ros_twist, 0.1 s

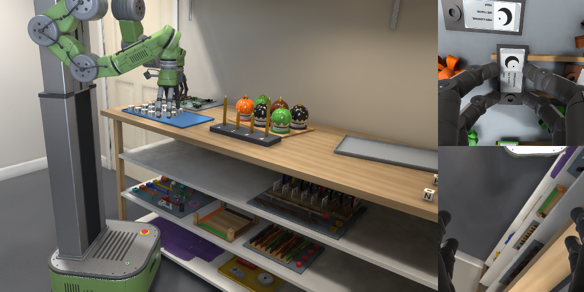R 349 -168 160, 0 0 -100, 0 100 0, 126, tips 18 -74 147, 18 74 147, -18 74 147, -18 -74 147. L 197 696 31, 1 -1 -100, 53 85 0, 23, tips 18 19 146, 18 -20 147, -18 -19 147, -18 20 147. Base. Camera 667 -1439 478, -9 94 -33, 99 11 4

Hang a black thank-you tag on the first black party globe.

right_twist: {linear: {x: 0.000, y: 0.000, z: 0.000}, angular: {x: 0.00, y: 0.00, z: 0.00}}
right_gripper: {position: 0.126}
right_thumb: {thumb_x: 0.000, thumb_y: 0.000, thumb_z: 0.000}
right_index: {index_x: 0.000, index_y: 0.000, index_z: 0.000}
right_middle: {middle_x: 0.000, middle_y: 0.000, middle_z: 0.000}
right_ring: {ring_x: 0.000, ring_y: 0.000, ring_z: 0.000}
left_twist: {linear: {x: 0.000, y: 0.000, z: 0.000}, angular: {x: 0.00, y: 0.00, z: 0.00}}
left_gripper: {position: 0.016}
left_thumb: {thumb_x: 0.000, thumb_y: -0.070, thumb_z: -0.009}
left_index: {index_x: 0.000, index_y: 0.089, index_z: -0.009}
left_middle: {middle_x: 0.000, middle_y: 0.096, middle_z: -0.009}
left_ring: {ring_x: 0.000, ring_y: -0.086, ring_z: -0.009}
cmd_vel: {linear: {x: 0.000, y: 0.000}, angular: {z: 0.00}}
